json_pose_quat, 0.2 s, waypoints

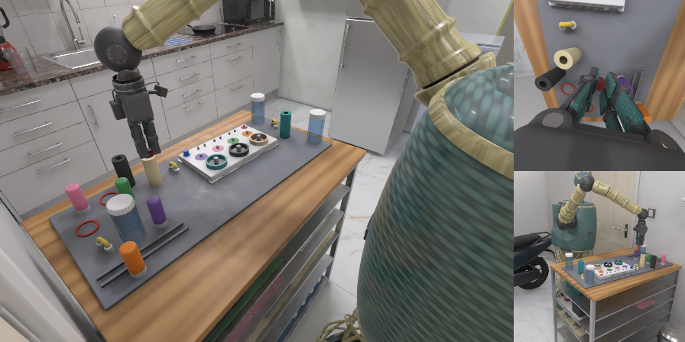R 737 78 186, 0 0 -100, -93 38 0, 13. Base. Camera 168 403 546, 47 -65 -60, -82 -57 -2
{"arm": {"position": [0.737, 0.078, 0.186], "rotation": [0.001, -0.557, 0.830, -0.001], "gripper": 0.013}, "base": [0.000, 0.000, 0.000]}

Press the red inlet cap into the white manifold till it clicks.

{"arm": {"position": [0.742, 0.025, 0.181], "rotation": [0.001, -0.536, 0.845, -0.001], "gripper": 0.000}}
